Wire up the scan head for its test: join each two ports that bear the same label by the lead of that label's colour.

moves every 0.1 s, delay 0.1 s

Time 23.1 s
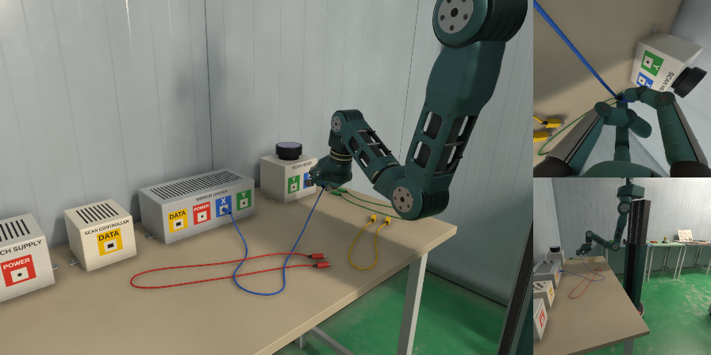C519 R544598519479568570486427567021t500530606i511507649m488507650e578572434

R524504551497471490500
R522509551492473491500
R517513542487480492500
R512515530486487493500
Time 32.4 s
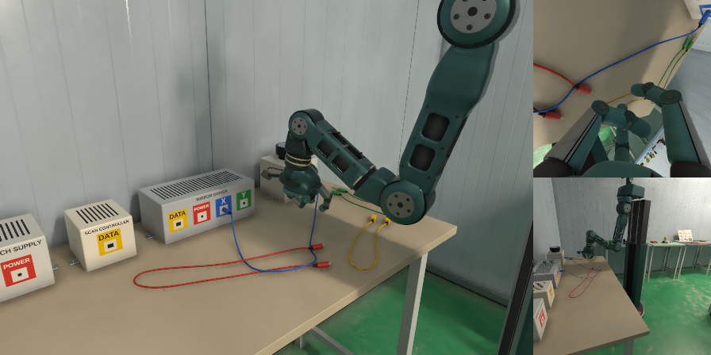C519 R530600476538584539576447539034t500529606i521512653m480512652e571572427

R495522476488515494500
R497520485493509496500
R499514492
R500507496
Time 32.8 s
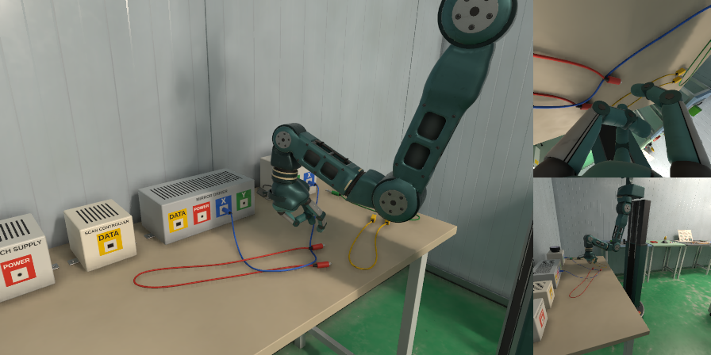C519 R528610466550585519579447530034t500529606i521512653m480512652e567571427

R500502499500500501500
hold
hold
hold
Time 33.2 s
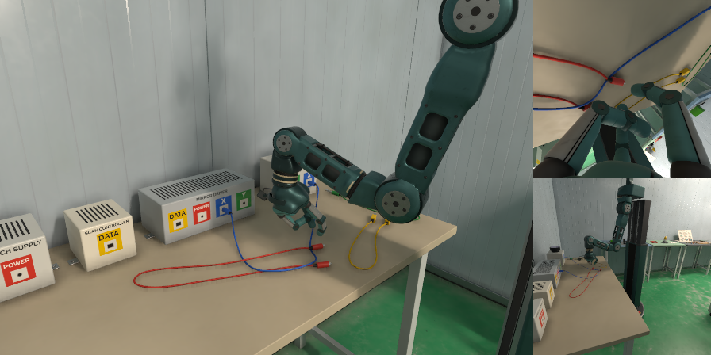C519 R528610466549585519579447530034t500529606i521512653m480512652e568571427

hold
hold
R501510500
R501521501499500500500
R501525501
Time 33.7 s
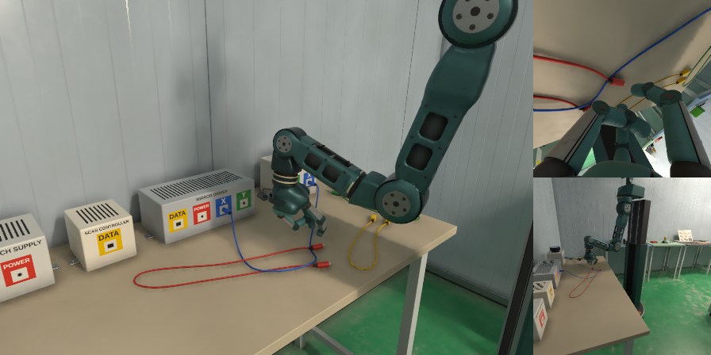C519 R528612466549585519579447530034t500529606i521512653m480512652e568572427

R501523500
R501516499
R500508500
R499503500
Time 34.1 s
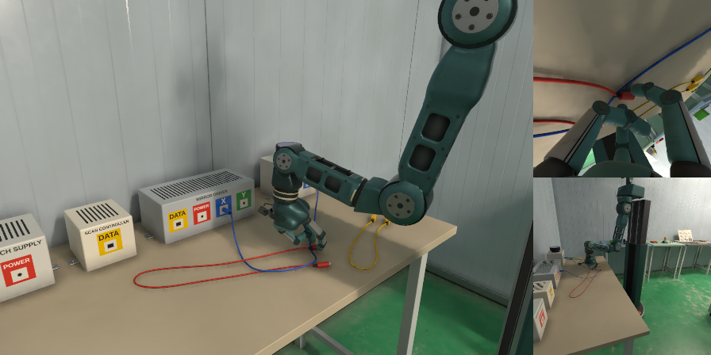C519 R529621466550585518579447531034t500529606i521512653m480512652e570572426

hold
hold
R500500500
Ri491495500m509495500
Ri481489491m519489489
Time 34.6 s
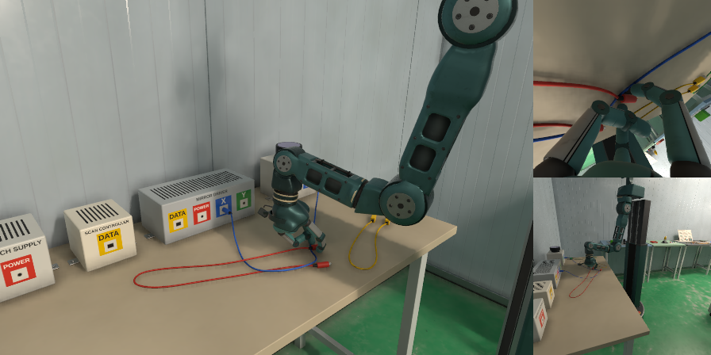C519 R529622466549585518579448531034t500529606i521512653m480512652e570572426

Ri480488489m520489489
Ri480489488m519489488
Ri481489487m518489486
hold
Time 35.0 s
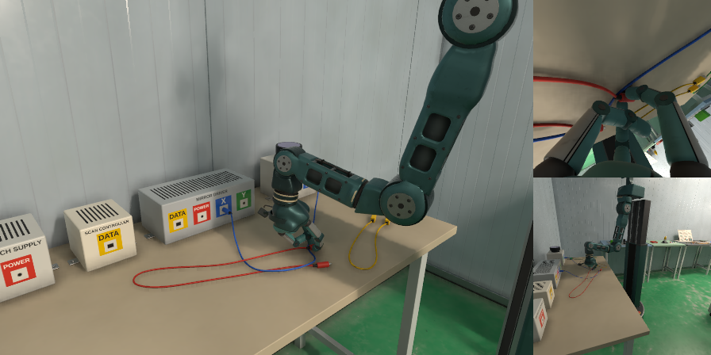C519 R529622466549585518579447531021t500529606i513507650m489506649e570572426

hold
hold
Rt500500499m518490487
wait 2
R500486500
R500471500501498500500
